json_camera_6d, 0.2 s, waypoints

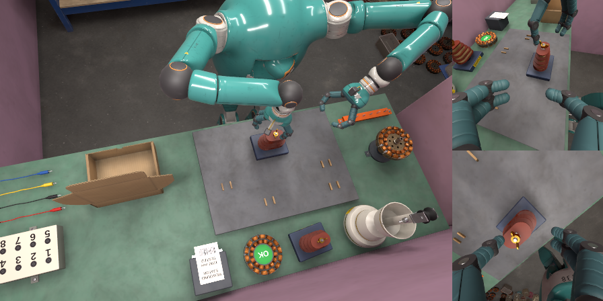R 154 -71 1001, -7 35 94, -87 -47 11, 76, tips 0 -47 146, 12 46 147, -12 46 147. L 351 -114 1002, -68 60 42, -48 -80 36, 53, tips 0 36 134, 12 -35 135, -12 -35 135. Base. Camera 1062, 8 -34 -94
{"right": {"position": [0.154, -0.071, 1.001], "rotation": [-0.480, 0.810, -0.337, -0.874, -0.474, 0.107], "gripper": 0.076, "thumb": [0.000, -0.047, 0.146], "index": [0.012, 0.046, 0.147], "middle": [-0.012, 0.046, 0.147]}, "left": {"position": [0.351, -0.114, 1.002], "rotation": [-0.550, -0.040, -0.834, -0.485, -0.798, 0.358], "gripper": 0.053, "thumb": [0.000, 0.036, 0.134], "index": [0.012, -0.035, 0.135], "middle": [-0.012, -0.035, 0.135]}, "base": [0.000, 0.000, 0.000]}

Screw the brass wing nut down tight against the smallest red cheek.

{"right": {"position": [0.151, -0.073, 1.000], "rotation": [-0.480, 0.810, -0.337, -0.874, -0.474, 0.106], "gripper": 0.076, "thumb": [0.000, -0.047, 0.145], "index": [0.012, 0.046, 0.147], "middle": [-0.012, 0.046, 0.147]}, "left": {"position": [0.351, -0.114, 1.002], "rotation": [-0.550, -0.039, -0.834, -0.485, -0.798, 0.357], "gripper": 0.054, "thumb": [0.000, 0.036, 0.134], "index": [0.012, -0.035, 0.135], "middle": [-0.012, -0.035, 0.135]}, "base": [0.000, 0.000, 0.000]}
